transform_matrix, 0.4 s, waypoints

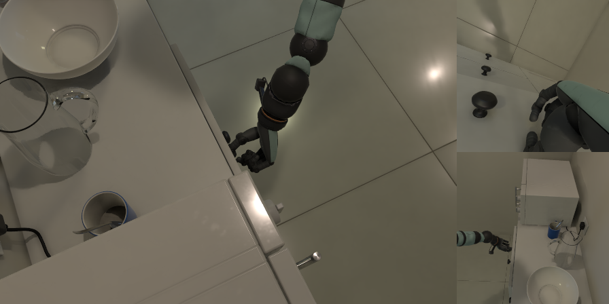R 379 158 118, 89 -18 -42, -26 56 -79, 6, tips 15 31 108, 22 61 109, 5 43 74, -11 40 66, -27 37 59. Base. Camera 578 406 1007, -21 -29 -93, -81 59 0
matrix: -0.375 -0.260 0.890 0.379 -0.811 0.558 -0.179 0.158 -0.449 -0.788 -0.420 0.118; gripper: 0.006; thumb: 0.015 0.031 0.108; index: 0.022 0.061 0.109; middle: 0.005 0.043 0.074; ring: -0.011 0.040 0.066; little: -0.027 0.037 0.059
base: 0.000 0.000 0.000

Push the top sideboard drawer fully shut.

matrix: -0.377 -0.264 0.888 0.409 -0.810 0.559 -0.177 0.152 -0.450 -0.786 -0.424 0.117; gripper: 0.007; thumb: 0.016 0.030 0.108; ring: -0.012 0.040 0.065
